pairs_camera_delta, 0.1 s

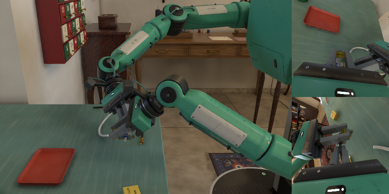R -49 81 797, 36 81 -47, -70 56 44, 10. L -87 96 761, -73 53 42, 6 -57 82, 24. Camera 453, 0 -92 -38

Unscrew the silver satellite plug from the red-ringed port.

R: position x=+0 y=+0 z=+0 rotation rx=+0.2 ry=-0.9 rz=+1.4 grip=-10 | L: position x=+0 y=+0 z=+0 grip=-24
